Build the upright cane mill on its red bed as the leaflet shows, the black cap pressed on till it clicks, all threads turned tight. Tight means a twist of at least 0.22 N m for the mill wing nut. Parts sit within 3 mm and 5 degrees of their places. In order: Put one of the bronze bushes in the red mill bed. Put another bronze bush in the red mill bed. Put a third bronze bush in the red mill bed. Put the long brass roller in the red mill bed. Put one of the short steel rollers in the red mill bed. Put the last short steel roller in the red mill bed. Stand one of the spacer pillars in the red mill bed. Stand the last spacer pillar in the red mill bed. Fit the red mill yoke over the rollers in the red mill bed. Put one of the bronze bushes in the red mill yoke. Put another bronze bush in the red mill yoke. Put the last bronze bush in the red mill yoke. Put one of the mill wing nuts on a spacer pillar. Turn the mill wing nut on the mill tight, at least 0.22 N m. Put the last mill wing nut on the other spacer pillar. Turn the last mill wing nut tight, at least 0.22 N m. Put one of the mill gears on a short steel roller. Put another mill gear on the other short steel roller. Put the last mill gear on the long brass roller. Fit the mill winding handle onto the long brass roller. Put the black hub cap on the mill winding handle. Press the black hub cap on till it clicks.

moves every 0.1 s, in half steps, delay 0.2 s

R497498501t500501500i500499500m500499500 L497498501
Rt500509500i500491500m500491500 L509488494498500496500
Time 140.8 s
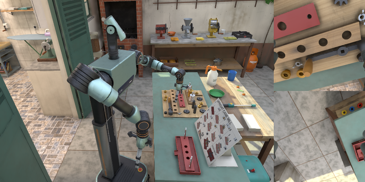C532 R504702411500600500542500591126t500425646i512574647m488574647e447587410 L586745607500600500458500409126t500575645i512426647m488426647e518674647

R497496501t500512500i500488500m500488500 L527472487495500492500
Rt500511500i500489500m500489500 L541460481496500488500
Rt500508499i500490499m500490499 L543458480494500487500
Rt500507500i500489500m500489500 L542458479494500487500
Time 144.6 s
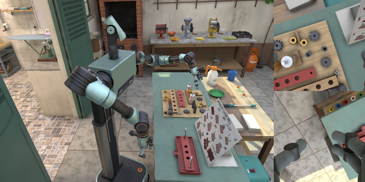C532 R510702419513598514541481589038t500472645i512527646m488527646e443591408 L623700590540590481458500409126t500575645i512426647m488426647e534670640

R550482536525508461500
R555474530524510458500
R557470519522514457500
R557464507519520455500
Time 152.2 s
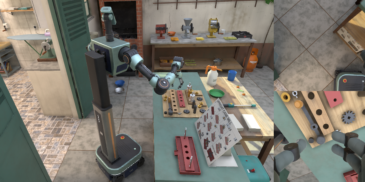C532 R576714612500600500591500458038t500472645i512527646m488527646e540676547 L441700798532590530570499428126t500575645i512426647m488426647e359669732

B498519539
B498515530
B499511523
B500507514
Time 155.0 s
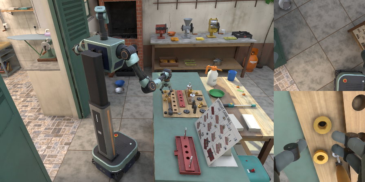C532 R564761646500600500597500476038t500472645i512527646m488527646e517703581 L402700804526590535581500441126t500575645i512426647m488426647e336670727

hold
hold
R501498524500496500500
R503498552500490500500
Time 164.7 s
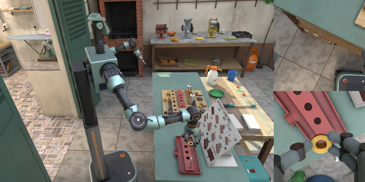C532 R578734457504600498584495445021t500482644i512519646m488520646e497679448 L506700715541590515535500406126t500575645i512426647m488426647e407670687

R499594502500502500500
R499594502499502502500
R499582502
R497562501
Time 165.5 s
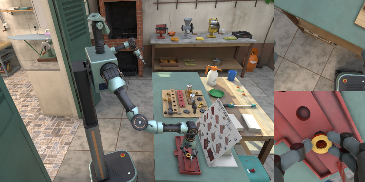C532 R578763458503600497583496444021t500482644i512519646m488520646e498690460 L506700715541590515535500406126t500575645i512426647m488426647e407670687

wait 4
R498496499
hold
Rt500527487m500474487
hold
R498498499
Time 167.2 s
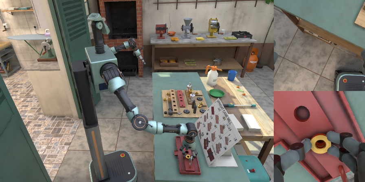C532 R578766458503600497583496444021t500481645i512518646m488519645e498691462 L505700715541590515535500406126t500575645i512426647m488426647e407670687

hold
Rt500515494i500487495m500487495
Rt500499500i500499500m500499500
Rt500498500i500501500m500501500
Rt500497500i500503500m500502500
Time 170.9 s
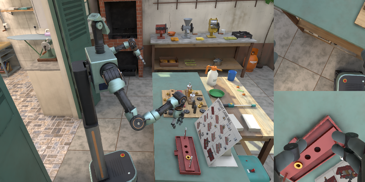C532 R565735504499600500567500574038t500472645i512527646m488527647e496699475 L503700716541590516536500407126t500575645i512426647m488426647e404670688

B512527558
B514531567
B515534573
B515536576
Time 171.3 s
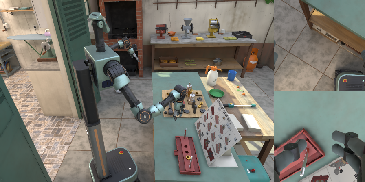C532 R571735536499600500556500583038t500472645i512527646m488527647e508700500 L480700737538590521549500413126t500575645i512426647m488426647e384670695

B515537579
B514535576
B514533572
B512529564
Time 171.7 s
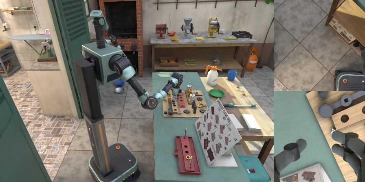C532 R572735579499600500540500592038t500472645i512527646m488527647e516699526 L444700759534590528565500424126t500575645i512426647m488426647e361669699

B511525555
B508519542
R503500492 B506513528
B503506515
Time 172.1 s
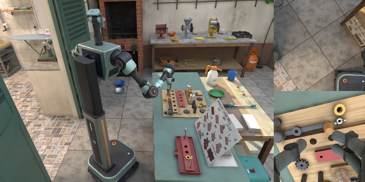C532 R563735624500600499520501598038t500472645i512527646m488527647e520699563 L401700775527590534579499439126t500575645i512426647m488426647e330669698

hold
hold
hold
hold
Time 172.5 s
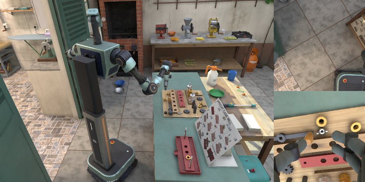C532 R561735632500600499516501599038t500472645i512527646m488527647e520699567 L393700776526590535581499442126t500575645i512426647m488426647e327669697

hold
hold
hold
hold
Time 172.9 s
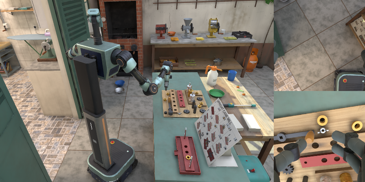C532 R561735631499600500516500599038t500472645i512527646m488527647e520699568 L393700776526590535581500442126t500575645i512426647m488426647e327670697

hold
hold
R498524503
R496554507
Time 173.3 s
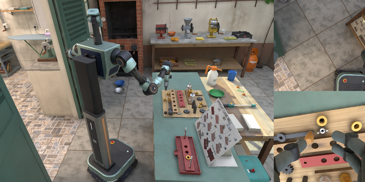C532 R561735631499600500516500599038t500472645i512527646m488527647e520699568 L393700776526590535581500442126t500575645i512426647m488426647e327670697

R496584507
R498598503501498498500
R498594499
R499580497
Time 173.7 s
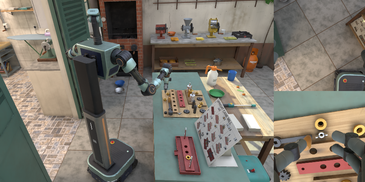C532 R561747633499600500516501599038t500472645i512527646m488527647e514704570 L393700776526590535581500442126t500575645i512426647m488426647e327670698

R500546496
hold
hold
hold
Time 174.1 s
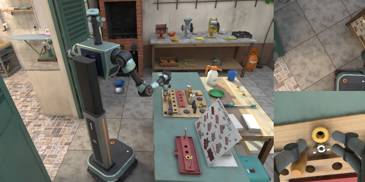C532 R561761633500600500515500599038t500472645i512527646m488527647e510706571 L393700776526590535581500442126t500575645i512426647m488426647e327670698

hold
R500518500
R500536500
R498538499
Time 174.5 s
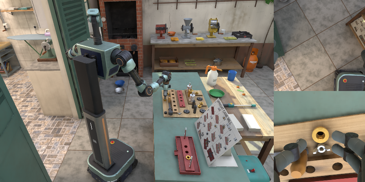C532 R561761633500600500515500599038t500472645i512527646m488527647e510706571 L393700776526590535581500442126t500575645i512426647m488426647e327670698

R498528499
R499516497
hold
hold
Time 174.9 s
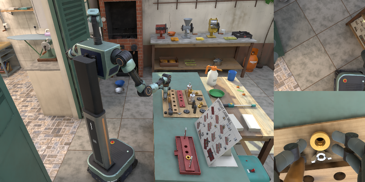C532 R560769633500600500515500599038t500472645i512527646m488527647e509707573 L393700776526590535581500442126t500575645i512426647m488426647e327670698

Rt500504500i500497500m500495500
Rt500512500i500489500m500488500
Rt500512500
Rt500503499i500498500m500497499
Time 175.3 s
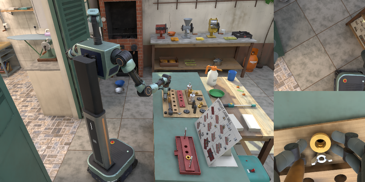C532 R561769633500600500515500599031t500475646i512524646m488523647e509707573 L393700776526590535581500442126t500575645i512426647m488426647e327670698

Rt500513495i500492497m500490496
Rt500525487i500482492m500481491
Rt500531483i500476490m500475489
Ri500476490m500475489
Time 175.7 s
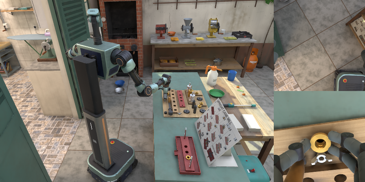C532 R561769633500600500515500599024t500479645i512520646m488520647e509707573 L393700776526590535581500442126t500575645i512426647m488426647e327670698

Rt500530483i500474489m500473488
Rt500530484
hold
R499494497
R499472497
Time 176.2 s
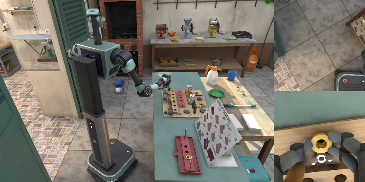C532 R561769633500600500515500599021t500482644i512520646m488519646e509707573 L393700776526590535581500442126t500575645i512426647m488426647e327670698

R501446498
R504420500503504499500
R509404501504506500500
R518396502503506502500
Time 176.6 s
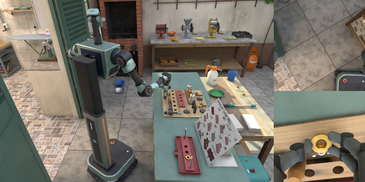C532 R561759633500600501516499599021t500482644i512520646m488519646e511705571 L393700776526590535581500442126t500575645i512426647m488426647e327670698

R527396505503506502500
R542410512503506502500
R558426517503506502500
R559452518503506502500
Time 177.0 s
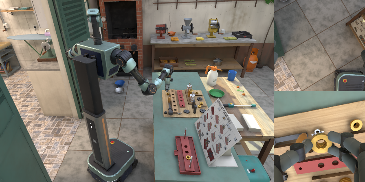C532 R566739635500600503521497598021t500482644i512520646m488519646e520699571 L393700776526590535581500442126t500575645i512426647m488426647e327670698

R550476515
R528492508
hold
hold
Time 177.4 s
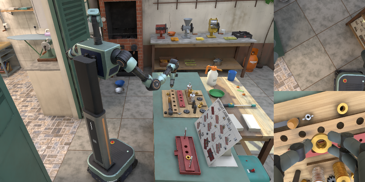C532 R576733639498600505523496597021t500482644i512520646m488519646e526695577 L393700776526590535581500442126t500575645i512426647m488426647e327670698

hold
R499498497 B499498497
Rt500529485 B495491488
B489481474
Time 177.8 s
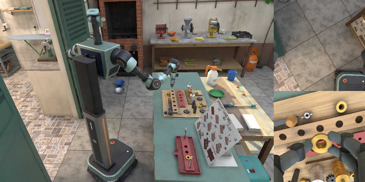C532 R577733638499600505523496597021t500482644i512520646m488519646e526694577 L393700776526590535581500442126t500575645i512426647m488426647e327669697

B482471460
B476462447
B472456438
B469451431
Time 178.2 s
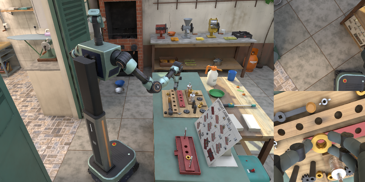C532 R583733616499600504531496595021t500482644i512520646m488519646e528694563 L412701769529590532576499435126t500575645i512426647m488426647e337669696

B466447425
B464446423
B464447423
B466449426
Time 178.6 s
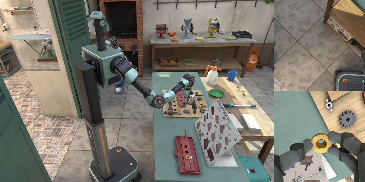C532 R593733548500600505553496585021t500482644i512520646m488519646e526694506 L462700736536590525559500419126t500575645i512426647m488426647e374669683

B469452429
B474459440
B477464449
B483473463
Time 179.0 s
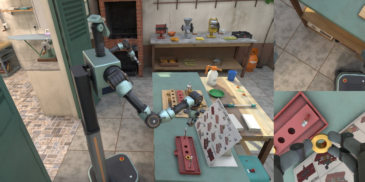C532 R588733489501600505569495573021t500482644i512520646m488519646e514694463 L498699700540590518541500409126t500575645i512426647m488426647e401669666

B490483476
hold
hold
Rt500529486i500473488
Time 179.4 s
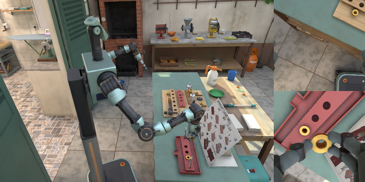C532 R583733467502600505574495567021t500482644i512520646m488519646e507694448 L509699684541590515534500406126t500575645i512426647m488426647e410670658

hold
hold
hold
hold
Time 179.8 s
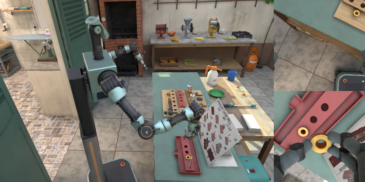C532 R583733470502600504574496567021t500481644i512519646m488519646e507694447 L509700687541590514534499406126t500575645i512426647m488426647e410670659

hold
hold
hold
hold
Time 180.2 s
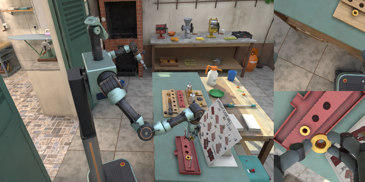C532 R583733469502600505574496567021t500481644i512519646m488519646e507694447 L509700685541590515534500406126t500575645i512426647m488426647e410670658

R487520499
R478546501
R478576501497502501500
R487592501
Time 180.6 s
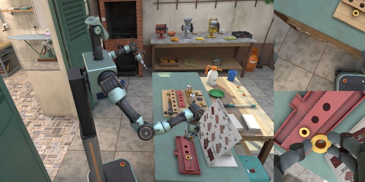C532 R581738469502600505574496567021t500481644i512519646m488519646e505696447 L509700686541590515534500406126t500575645i512426647m488426647e410669658

R492598502
R494588501498502499500
R497564498498502499500
R497544498
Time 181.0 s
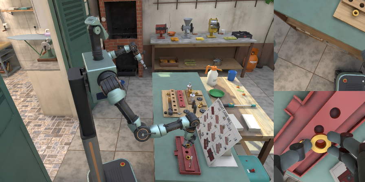C532 R579755470501600503575497566021t500481644i512519646m488519646e501700450 L509700686541590515534500406126t500575645i512426647m488426647e410670658

R498520499500500500500
R497506501
hold
hold
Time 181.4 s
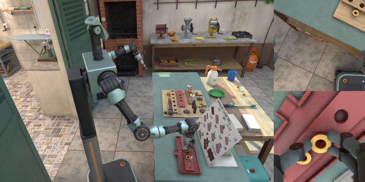C532 R579763470501600503575498566021t500481644i512519646m488519646e500701453 L509700686541590515534500406126t500575645i512426647m488426647e410669658

R499500497
R499504497
R499506497
R498508499
R498508499
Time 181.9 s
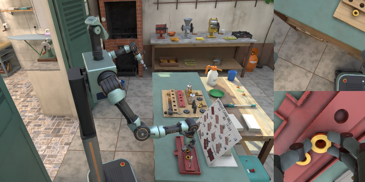C532 R579764470501600503575498566021t500481644i512519646m488519646e500701453 L509700686541590515534500406126t500575645i512426647m488426647e410670658

R498508499
R498506499
hold
hold
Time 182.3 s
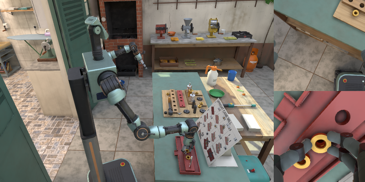C532 R579766470501600503575498566021t500481644i512519646m488519646e500702454 L509700686541590515534500406126t500575645i512426647m488426647e410670658

Rt500516494i500486495m500486495
Rt500499500i500499500m500499500
Rt500498500i500501500m500501500
Rt500497500i500503500m500502500
Rt500497500i500503500m500503500
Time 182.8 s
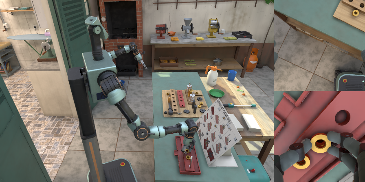C532 R579766470501600503575498566024t500479645i512520646m488520647e500702454 L509700686541590515534500406126t500575645i512426647m488426647e410670658

Rt500497500i500503500m500503500
Rt500497500m500503500
Rt500497500
Rm500503500
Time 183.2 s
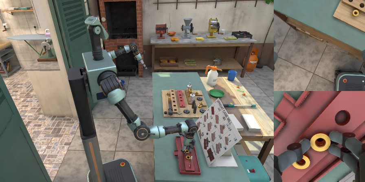C532 R579766470501600503575498566030t500476644i512524646m488523646e500702454 L509700686541590515534500406126t500575645i512426647m488426647e410670658

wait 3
R499496497
R499490497t500496501i500502500m500503500
R498466499500496500500m500502500
R500440500498494499500i500502500
R502412504498488499500i500502500
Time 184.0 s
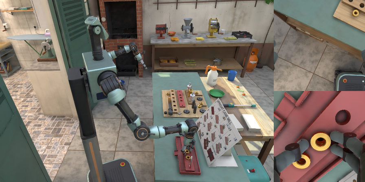C532 R579765470501600503575498566035t500473645i512525646m488526646e500701453 L509700686541590515534500406126t500575645i512426647m488426647e410670658

R505398510499482502500
R514396523499478502500
R524406537497480501500
R529434544497484501500
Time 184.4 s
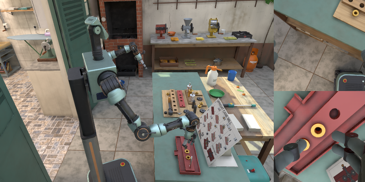C532 R580746471501600501568498573039t500472645i512527646m488527646e504698452 L509700686541590515534500406126t500575645i512426647m488426647e410670658

R527464543499488502500
R516486527499492502500
hold
hold
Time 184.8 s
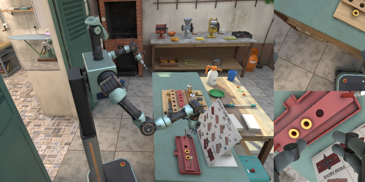C532 R586735480500600500559500580039t500472645i512527646m488527646e511696462 L509700686541590515534500406126t500575645i512426647m488426647e410670658

hold
hold
hold
R501502498
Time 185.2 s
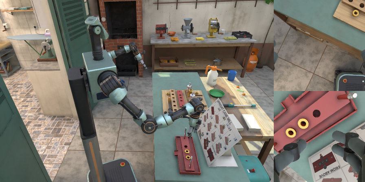C532 R586734480500600500559500581039t500472645i512527646m488527646e511696462 L509700686541590515534500406126t500575645i512426647m488426647e410669658

hold
hold
hold
B501502503
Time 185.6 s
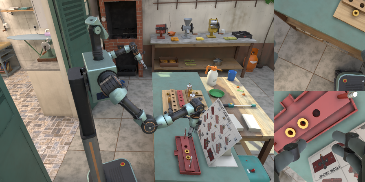C532 R587735480500600500559500581039t500472645i512527646m488527646e512696462 L509700686541590515534500406126t500575645i512426647m488426647e410670658

B505508512
B510517525
B515526539
B519535550
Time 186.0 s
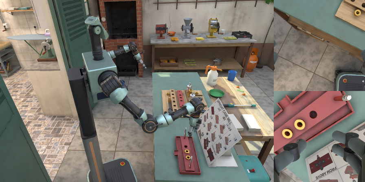C532 R589735488500600501556500583039t500471645i512527646m488527646e514695469 L504699690541590517538500407126t500575645i512426647m488426647e406670661

B522543561
B525548570
B527552577
B527553578
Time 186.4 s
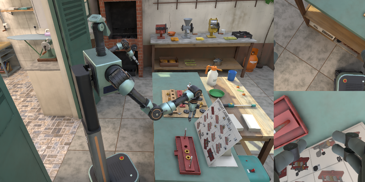C532 R595735536500600500541500591039t500471645i512527646m488527646e524695504 L477700722537590523553500415126t500575645i512426647m488426647e385670675

B528555580
B526552576
B526550574
B523544565
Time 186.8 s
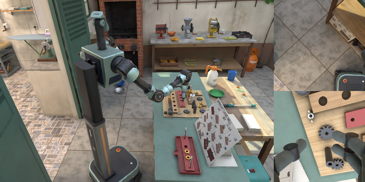C532 R590735600500600500519500598039t500471645i512527646m488527646e529696552 L433700754531590531571500429126t500575645i512426647m488426647e354669688

B521540559
B517531546
B512522534
B507513521
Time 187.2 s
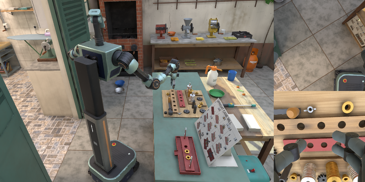C532 R576735647500600499503501600039t500471645i512527646m488527646e524696588 L395701772526590535581499442126t500575645i512426647m488426647e329669692

hold
hold
hold
hold
